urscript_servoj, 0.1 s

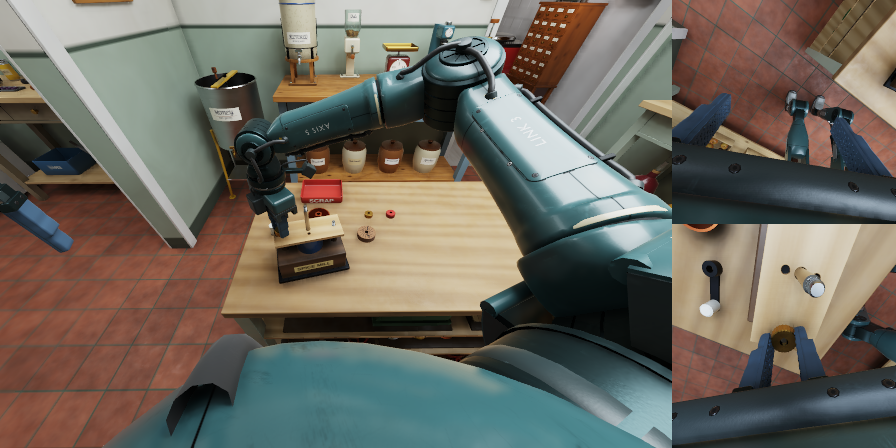R joints 105 17 -114 87 -74 71 137, 484 -49 147, 0 0 -100, -95 -31 0, 24. L joints 121 60 -104 106 -72 98 -135, 421 292 300, 0 0 -100, 0 -100 0, 110. Torso joints 399. Base. Head -23 46. Camera 104 -31 528, 64 -27 -72, -39 -92 0
servoj([1.8336, 0.2933, -1.9935, 1.5227, -1.2899, 1.2460, 2.3904]) # right
rq_move(199) # right
servoj([2.1176, 1.0505, -1.8230, 1.8493, -1.2523, 1.7156, -2.3529]) # left
rq_move(0) # left
set_torso([0.399])
set_base([0.000, 0.000, 0.0000])
set_head([-0.3979, 0.7987])

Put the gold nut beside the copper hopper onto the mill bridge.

servoj([1.8011, 0.3081, -1.9497, 1.5249, -1.3271, 1.2774, 1.8936]) # right
rq_move(171) # right
set_head([-0.3968, 0.7985])
